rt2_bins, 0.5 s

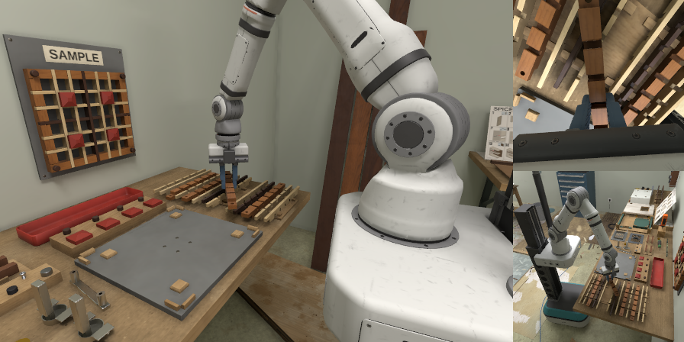R 487 -198 73, 0 0 -100, -88 -48 0, 21. Base. Camera 163 480 361, 31 -90 -31, -94 -33 1

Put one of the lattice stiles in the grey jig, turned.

0 129 164 128 128 129 202 255 128 128 128
